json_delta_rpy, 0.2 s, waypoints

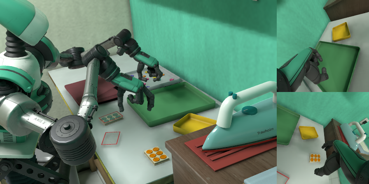R 440 -111 980, 0 0 -100, 99 -12 0, 78, tips 15 0 124, 24 93 125, 6 93 125, -10 41 66, -22 39 59. L 523 209 926, -1 1 -100, -95 32 1, 13, tips 17 -28 107, 17 -67 108, 6 -43 74, -10 -40 66, -21 -39 60. Base. Camera 421 -1155 1505, 3 91 -41, 99 -9 -11

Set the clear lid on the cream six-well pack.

{"right": {"position": {"x": -17.3, "y": 41.8, "z": -29.4}, "rotation": {"roll": 0.0, "pitch": 0.0, "yaw": -1.0}, "thumb": {"thumb_x": 0.2, "thumb_y": 0.5, "thumb_z": 0.0}, "middle": {"middle_x": 0.0, "middle_y": 0.2, "middle_z": 0.0}, "ring": {"ring_x": 0.0, "ring_y": 0.0, "ring_z": 0.1}, "little": {"little_x": 0.3, "little_y": -0.1, "little_z": -0.7}}, "left": {"position": {"x": 4.3, "y": 48.6, "z": 0.6}, "rotation": {"roll": 0.1, "pitch": 0.0, "yaw": 0.0}, "index": {"index_x": -0.3, "index_y": 0.1, "index_z": 0.0}, "middle": {"middle_x": -0.1, "middle_y": -0.1, "middle_z": 0.2}, "ring": {"ring_x": 0.0, "ring_y": -0.1, "ring_z": 0.5}, "little": {"little_x": 0.2, "little_y": -0.5, "little_z": -0.6}}, "base": {"forward": 0.0, "left": -0.1, "turn_left": 0.0}}
